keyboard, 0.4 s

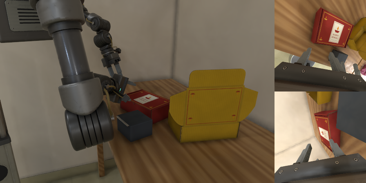R -30 308 856, 53 41 74, -32 91 -27, 60. L -107 293 1047, 35 92 -19, 59 -37 -71, 59. Base. Camera 475, 0 34 94, 100 0 0

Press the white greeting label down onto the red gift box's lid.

esc
